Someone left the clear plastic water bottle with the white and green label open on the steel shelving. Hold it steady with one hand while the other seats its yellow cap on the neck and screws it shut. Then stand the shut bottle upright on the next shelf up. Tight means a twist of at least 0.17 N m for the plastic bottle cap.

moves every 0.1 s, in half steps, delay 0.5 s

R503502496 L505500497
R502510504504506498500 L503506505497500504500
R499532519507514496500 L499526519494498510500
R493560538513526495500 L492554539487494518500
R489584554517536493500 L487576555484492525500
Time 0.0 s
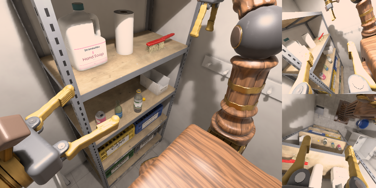C542 R557543385502600497427499432100e561520314 L477552299552507585584513447100e421578187

R486600562524546494500 L481592565479492528500
R487608564528550494500 L478602569479492528500
R487612564534554495500e407540535 L477606567478490526500
R489614563538556498500e402546538 L476608564477488524500
R493590549531546499500e432536537 L481586549480490518500
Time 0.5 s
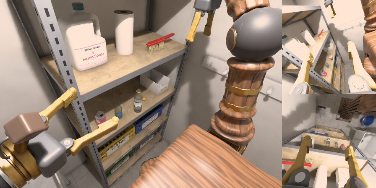C542 R555552391504600503419506442100e556521313 L475560305549517585584518448100e420574191

R498550526e484512534 L491550525
R502516508507510501500e527492533
Re548482533
Re552484537 L508496493501498502500
R500520509510510501497e525496537 L501518511496496502496
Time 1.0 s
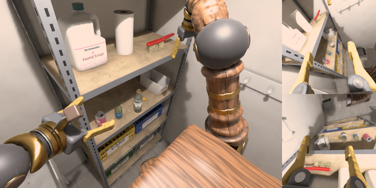C542 R552578406514596524403518484100e540527313 L469584321538541583583525450100e418566203

R494560531523532505500 L491558534488492507500
R489598547538550511497 L485594552482486510494
R486616553548560517500 L481614556479482512500
R489622551553564526500 L481620556480480509500e490496615
R491622546557566533500 L483620553482478505500e481524620
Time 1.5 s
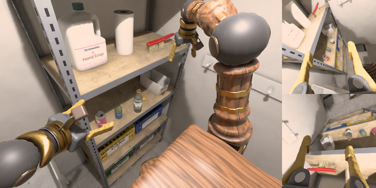C542 R552580407514595527402518488098e552523313 L469586321536542583583525451099e419565205

R492622539558568543497 L487622551485474501496e475550621
R489624534558566552500 L490622549486470499500e477568620
R488626527556566565500 L493624545489466497500
R490628519552564579500 L496624543490464494500
R487626509546562589497e597530682 L501626538493462492496
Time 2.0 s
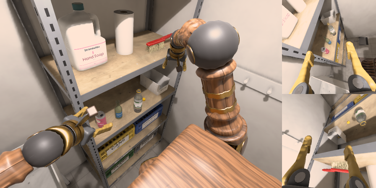C542 R548607420518583554409494540092e537529317 L463612335521557579588524460090e418561223

R480622502539560600500e618560698 L503626535497458490500
R471616493528554605500e610596688 L505628527500454488500
R460608485519548613500e608622671 L504628520505452488500
R454602478506544615500 L507624512511448487500
R447596474495540617500 L511618503517448489500
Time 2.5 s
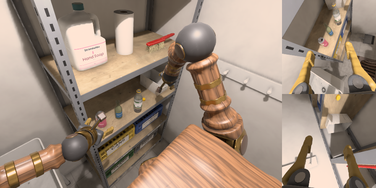C542 R544633425511566574450439561089e545532339 L461637345505563578596518480085e414578245

R442590473485538613500 L511606494520448491500
R436582471475534609500 L511592487522454495500
R434572472471530598500e543630549 L508570482521460497500
R438560475470526583500e518608533 L509550479521468500500
R446548477472518566500e501582522 L509530484516478500500
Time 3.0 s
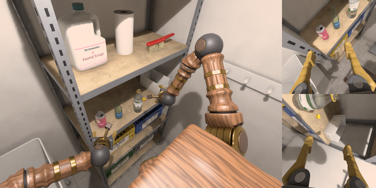C542 R533658422489557581537427557089e572556374 L461665350481560578598508517085e417608261

R457536480476514547500 L506516490
R472524486483508532500
R486514492 L503500496
R497506495497500506500
hold
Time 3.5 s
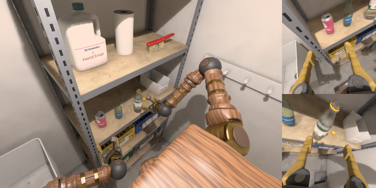C542 R518673417466557575585484550089e586582385 L463681347460548578589500546085e426630266

hold
hold
hold
R505498497
R507498496 L504498495
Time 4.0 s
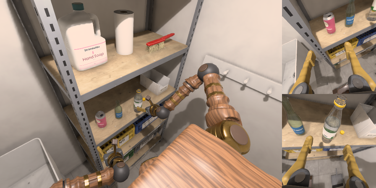C542 R514676415461557572588500548089e587587386 L463681347459547578588500547085e427631266

hold
R507498496
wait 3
R495506516503500501500
R483514536505500502500
R470520558509500504500 L504500498
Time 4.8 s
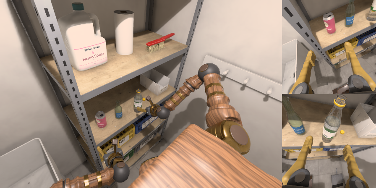C542 R515676415461557572588500548089e587587385 L463681347459547578588500547085e427631266

R462522569510498506500
R463518570509498504500
R468512563506500503490
R475508550504500503500
R480504538501500502489
R486504528
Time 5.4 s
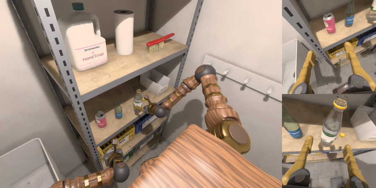C542 R509679424460553574588500548089e582591386 L463681347459547578588500547085e427631266

R491502521
R498500513
hold
hold
hold
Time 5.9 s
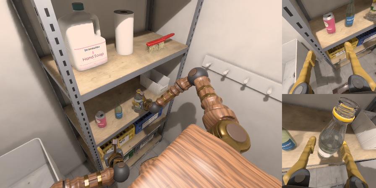C542 R503682436458550576588500548074e576594387 L463681347459547578588500547085e427631266

R504498495502500499479
hold
hold
R504500498
hold
hold
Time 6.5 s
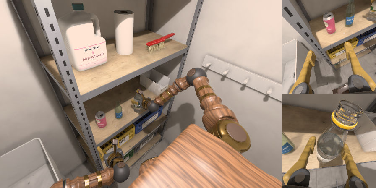C542 R502682438458550576588500548074e575594387 L463681347459547578588500547085e427631266

hold
R504500498500500500496
hold
hold
hold
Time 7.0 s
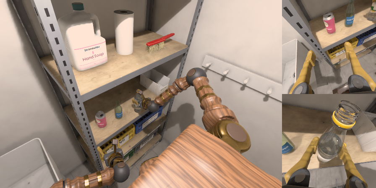C542 R502682438458550576588500548057e575594387 L463681347459547578588500547085e427631266

hold
R507484492
R511470483
R515464465e490482499
R518470445500498500500e490484499
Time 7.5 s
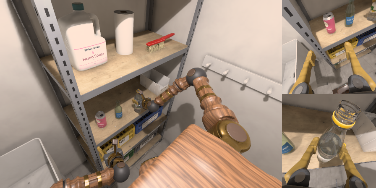C542 R502682438458550576588500548056e575594387 L463681347459547578588500547085e427631266

R513478431500496500500e486490499
R504484429500494500500e479498500
R488490424502492499500e462504501
R472492420502492499500e448506501
R448494414500490500500e419510499
